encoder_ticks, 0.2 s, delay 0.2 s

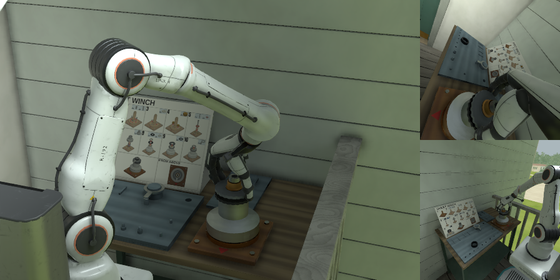R joints 39 12 111 27 71 -147, 529 -203 177, 19 -10 -98, 51 86 1, 102, tips 21 1 177, 34 124 178, 9 125 178, -14 60 80, -31 60 72. Torso joints 500. Base. Camera -803 -580 952, 86 29 -42, 32 -95 1
2496,2183,3315,2352,2856,371,102,21,1,177,34,124,178,9,125,178,-14,60,80,-31,60,72,500,0,0,2048

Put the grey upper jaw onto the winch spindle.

2495,2183,3318,2354,2853,370,106,21,-1,177,34,126,178,9,126,178,-14,61,79,-31,60,72,500,0,0,2048
